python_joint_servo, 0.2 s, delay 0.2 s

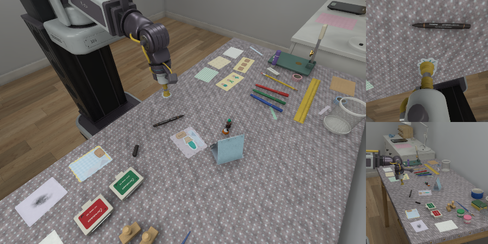R joints 5 84 9 9 0 -75 5, 573 -40 68, 16 -1 -99, -16 -99 -2, 0. Torso joints 560. Camera 933 -381 490, -42 50 -76, 77 64 0
arm.servo_j([0.080, 1.467, 0.009, 0.009, 0.007, -1.311, 0.083])
arm.gripper.move(0.000)
torso.move(0.560)

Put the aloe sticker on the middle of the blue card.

arm.servo_j([0.256, 1.470, 0.009, 0.009, -0.005, -1.265, 0.231])
